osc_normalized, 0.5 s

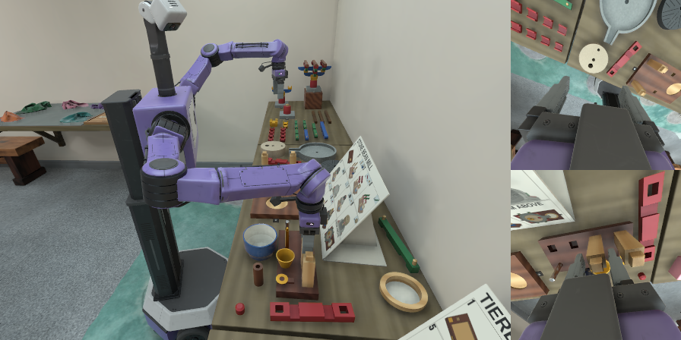R 450 -515 894, 0 0 -100, -25 -97 0, 45. L 557 318 1117, -1 1 -100, 0 -100 -1, 94. Base. Camera 247 -1053 1434, 11 87 -47, 99 -15 -4

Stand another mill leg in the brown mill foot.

[0.000, 0.000, -0.005, 0.000, 0.000, 0.000, 0.90, 0.000, 0.000, 0.000, 0.000, 0.000, 0.000, -1.00, 0.000, 0.000, 0.000]
